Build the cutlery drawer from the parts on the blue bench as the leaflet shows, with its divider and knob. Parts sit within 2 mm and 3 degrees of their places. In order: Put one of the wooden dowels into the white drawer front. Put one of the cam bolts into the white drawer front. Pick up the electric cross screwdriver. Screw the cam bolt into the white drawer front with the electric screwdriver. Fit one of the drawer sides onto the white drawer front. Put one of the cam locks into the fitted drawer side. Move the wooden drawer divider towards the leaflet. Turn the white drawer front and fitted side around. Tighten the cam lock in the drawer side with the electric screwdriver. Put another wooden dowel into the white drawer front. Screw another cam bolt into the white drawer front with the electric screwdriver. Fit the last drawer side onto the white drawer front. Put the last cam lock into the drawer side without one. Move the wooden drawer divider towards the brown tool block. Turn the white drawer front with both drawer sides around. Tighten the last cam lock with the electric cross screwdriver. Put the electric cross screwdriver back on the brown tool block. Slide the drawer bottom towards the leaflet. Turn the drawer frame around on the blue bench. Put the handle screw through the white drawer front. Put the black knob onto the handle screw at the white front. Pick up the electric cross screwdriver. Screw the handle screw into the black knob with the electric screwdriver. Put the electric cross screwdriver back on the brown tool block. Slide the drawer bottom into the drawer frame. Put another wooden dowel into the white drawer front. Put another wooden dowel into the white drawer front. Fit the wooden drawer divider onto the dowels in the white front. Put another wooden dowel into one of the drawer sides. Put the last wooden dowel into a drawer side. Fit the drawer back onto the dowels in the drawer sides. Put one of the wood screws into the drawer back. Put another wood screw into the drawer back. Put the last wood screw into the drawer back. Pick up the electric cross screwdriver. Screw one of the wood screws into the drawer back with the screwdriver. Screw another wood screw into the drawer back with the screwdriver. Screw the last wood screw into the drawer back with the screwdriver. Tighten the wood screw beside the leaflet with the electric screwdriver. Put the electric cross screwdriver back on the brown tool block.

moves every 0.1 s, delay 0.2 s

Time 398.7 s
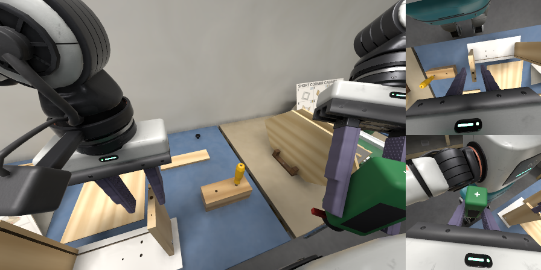C540 R548554264472570435408500539041e627533272 L471574280500600500404500473045e399506258

L500500500
hold
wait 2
L501511500
L501522501
L501529501
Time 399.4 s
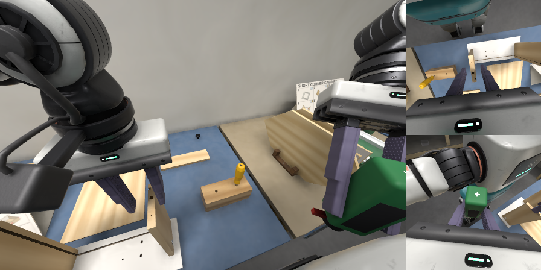C540 R548554264472570435408500539041e627533272 L471574280500600500404500472045e399507259

L501531501
L501530501e501509506
L501526501
L501519500
L500512500
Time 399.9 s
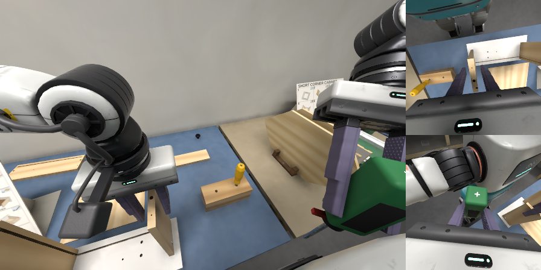C540 R548554264472570435408500539041e627533272 L472590280500600500404500473045e400512263

L500505500
hold
L500500500
L500500500500500500460
L500500500500500500460
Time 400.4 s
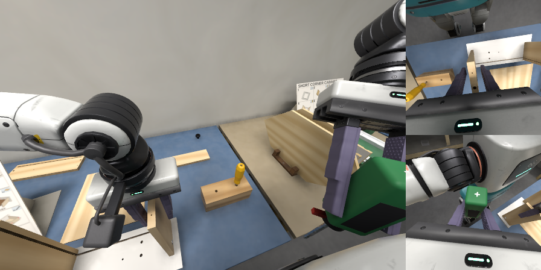C540 R548554264472570435408500539041e627533272 L472594280500600500404500473045e400514264

L500500501500500500460
hold
L500500500500500500464
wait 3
L500492499
L500484499
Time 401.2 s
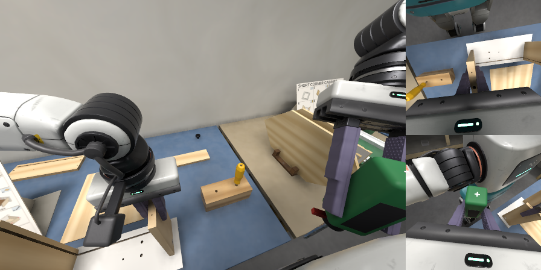C540 R548554264472570435408500539041e627533272 L472594281500600500404500473015e400514264

L499478500
L498477499
L498474499
L499476501499499505500
L496483509499495504500
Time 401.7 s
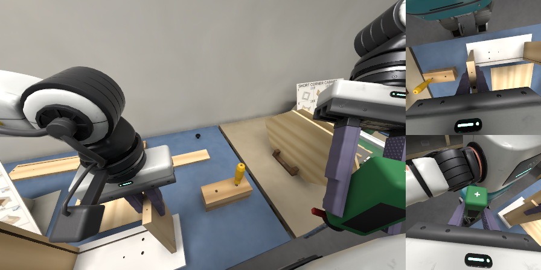C540 R548554264472570435408500539041e628533272 L472585280504600501404504472015e398511260

L493488517499489504500
L491489521498486505500
L492489522498486505500
L492489523499486504500
L492488523499486504500
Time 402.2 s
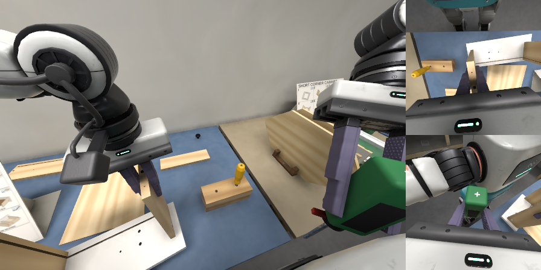C540 R548554264472570435408500539041e627533272 L470578290503600501411503454015e398509260

L491488522498485504500
L492488521497485504500
L492489522498486504500
L492489522498486504500
L492488522497486503500
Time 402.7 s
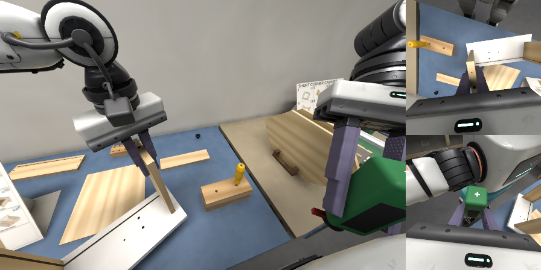C540 R548554264472570435408500539041e627533272 L466574303503600502428504431015e401507260

L492488521497486503500
L492489521497486503500
L492489522497485503500
L493488521496485502500
L492488521496486502500
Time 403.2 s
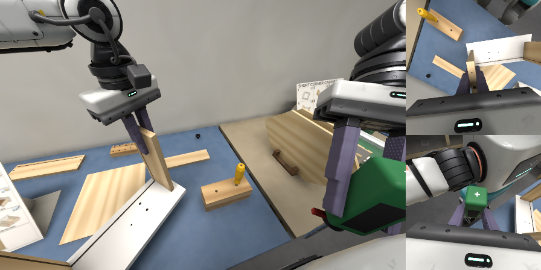C540 R548554264472570435408500539041e627533272 L462569316502600503451504413015e406506263

L492488521497486502500
L492489521497486502500
L493490520496486502500
L493492518496486502500
L495499515496485501500
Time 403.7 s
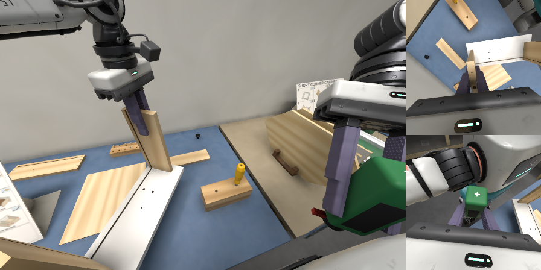C540 R548554264472570435408500539041e627533272 L458564329501600503477503403015e413506267

L497506510496485500500
L499515503496486500500
L499520499496486501500
L500523498493486501500
L500522498492486500500e508509507
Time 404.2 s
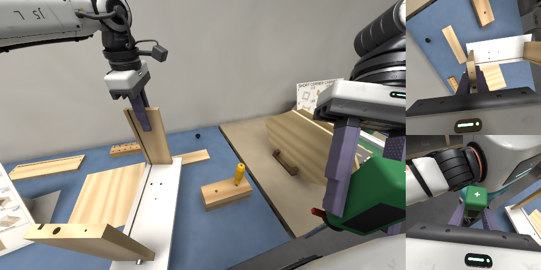C540 R548554264472570435408500539041e627533272 L457570335500600505506505400015e415508269

L501521497493487499500e505508504
L501517498494489499500
L501509497494494499500
L501501497
L500497497495501499500
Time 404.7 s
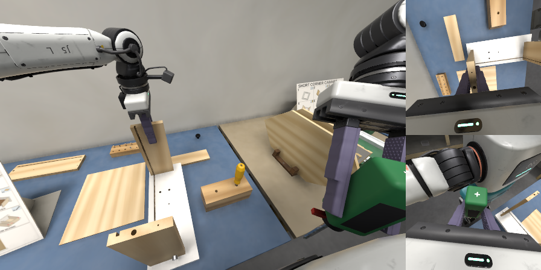C540 R548554264472570435408500539041e628533272 L457582335500600501528502404015e417511271

L500496497494500498500
hold
L501497497
hold
hold
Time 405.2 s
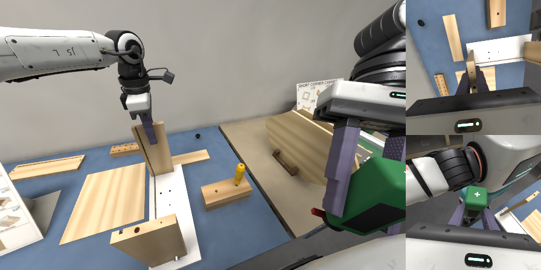C540 R548554264472570435408500539041e627533272 L457582335500600500528500404015e417512272

L500496496
L500496494
L500497494495500498500
L500497496
hold
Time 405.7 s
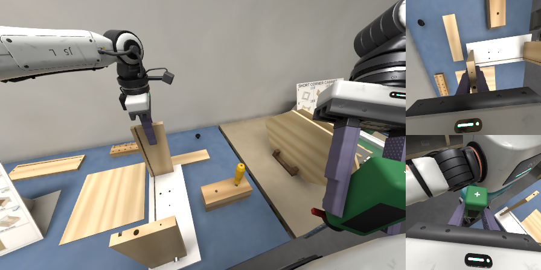C540 R548554264472570435408500539041e627533272 L457582335500600501528501404015e416512271

hold
L500497497
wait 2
L500503497
L501512497
L501517497495499499500
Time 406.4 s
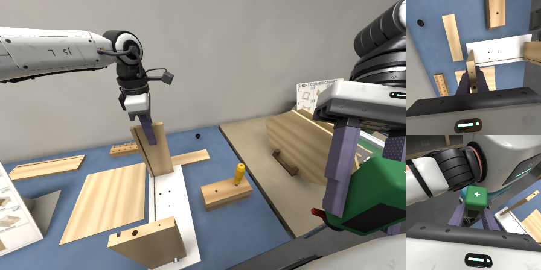C540 R548554264472570435408500539041e627533272 L457582335500600500528500404015e416512271

L501517497
L500514497
L500510497
L500506497
L501504497
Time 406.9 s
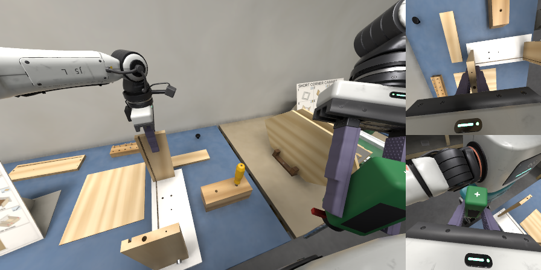C540 R548554264472570435408500539041e627533272 L457592335500600500528501404015e415516273

L501501497
L500499497
L500498497
hold
L500501497500500500529
hold
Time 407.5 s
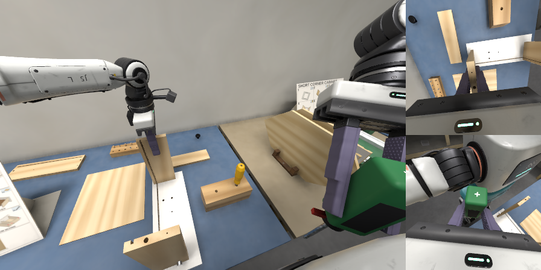C540 R548554264472570435408500539041e627533272 L457594335500600500528500404015e415517273

L499501499499500500500
hold
hold
L500501500
L500500500
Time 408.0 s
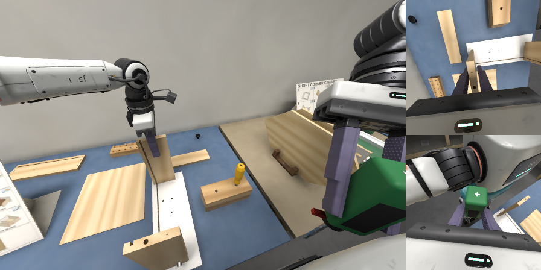C540 R548554264472570435408500539041e627533272 L457595334500600500528500404044e415517273

L500492500
L500481500
L500474500
L501472499
L500470500
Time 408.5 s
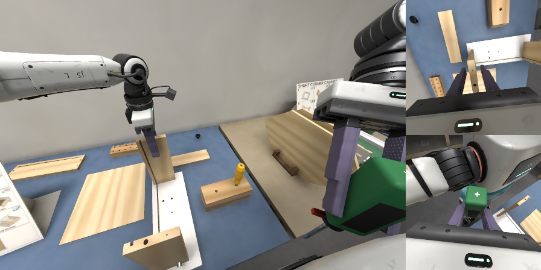C540 R548554264472570435408500539041e627533272 L457589334500600500528500404044e415514272

L499470499
L492475493
L484481486
L474486479
L467491473
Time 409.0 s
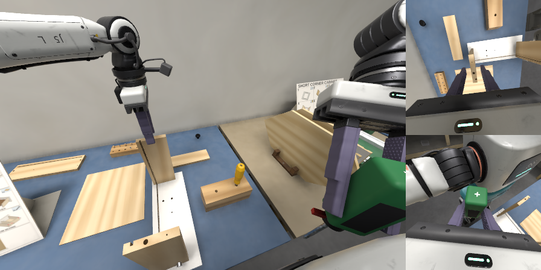C540 R548554264472570435408500539041e627533272 L455575332500600500528500404044e413508268

L463493470
L464494470
L470495475
L478496482
L488498490
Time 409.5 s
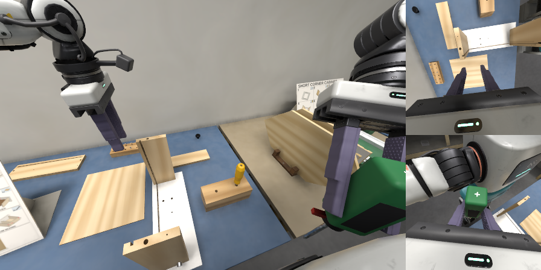C540 R548554264472570435408500539041e627533272 L437570318500600501528501404044e394505253

hold
hold
hold
hold
hold
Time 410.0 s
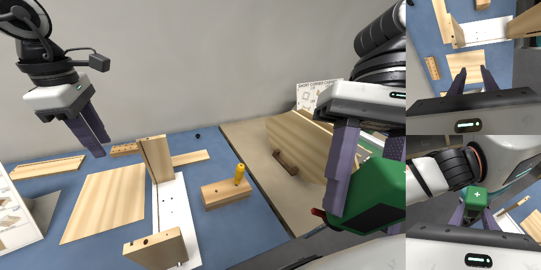C540 R548554264472570435408500539041e627533272 L432569314500600500528500404044e392505251

L500500502
L500500503
hold
hold
hold
B497500500
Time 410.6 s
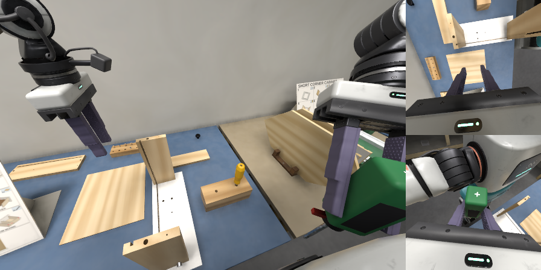C540 R548554264472570435408500539041e627533272 L432569315500600500528500404044e392505252

B489500500
B477500500
B466500500
B457500499
B449500499
B443500500
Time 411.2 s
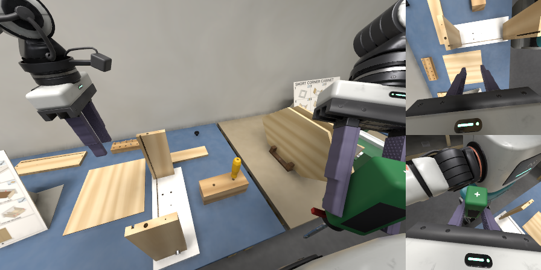C540 R548554264472570434408500539041e628533269 L432569315500600500528500404044e393505249

B438500500
B435500499
B434500499
B435500500
B438500500
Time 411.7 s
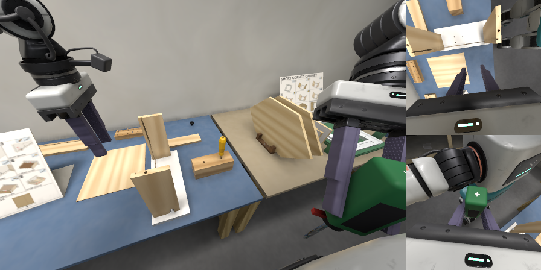C540 R548554264472570435408500539041e628533269 L432569315500600500528500404044e393505248

B442500499
B447500499
B455500500
B464500500
B474500500
